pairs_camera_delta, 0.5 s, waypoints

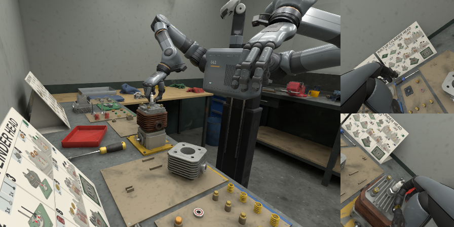R -72 -51 825, -5 95 30, -76 16 -63, 0, tips 17 35 107, 25 55 109, 6 45 63, -13 42 57. L 197 -73 441, -3 96 29, 77 -16 62, 96, tips 17 13 122, 29 -106 123, 6 -107 125, -18 -107 121. Base. Camera 379, 4 -95 -29

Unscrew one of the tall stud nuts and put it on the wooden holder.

R: position x=+0 y=-5 z=-2 thumb thumb_x=+2 thumb_y=+6 thumb_z=-2 index index_x=+0 index_y=-5 index_z=-3 middle middle_x=+0 middle_y=+0 middle_z=+0 ring ring_x=+0 ring_y=-1 ring_z=+1 | L: thumb thumb_x=+0 thumb_y=+0 thumb_z=+0 index index_x=+0 index_y=+0 index_z=+0 middle middle_x=+0 middle_y=+0 middle_z=+0 ring ring_x=+0 ring_y=+0 ring_z=+0 | base forward=+0 left=+0 turn_left=+0.0
